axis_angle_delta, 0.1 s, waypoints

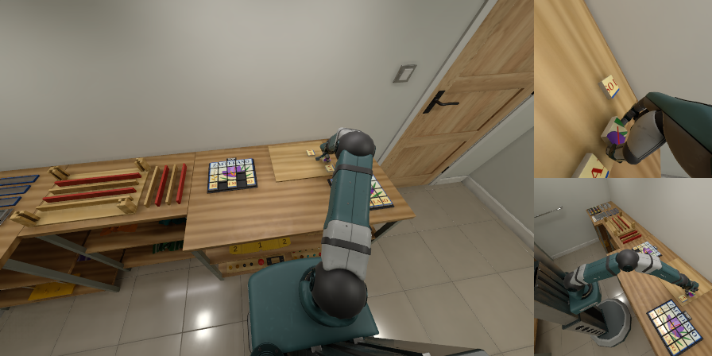R 725 -289 38, 0 -33 -94, 100 1 0, 24, tips 15 19 124, 16 73 125, 7 44 70. Base. Head -8 51. Camera 16 162 796, 62 -9 -78, -14 -99 0

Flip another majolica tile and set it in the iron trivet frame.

position: -8.7 5.5 1.8; rotation: 0.65 -0.15 -0.75 19.4; gripper: 1.1; thumb: 0.1 1.0 -0.2; index: 0.1 -1.0 -0.2; middle: 0.0 0.0 -0.5
base: 0.0 0.0 0.1
head: -0.2 -0.7
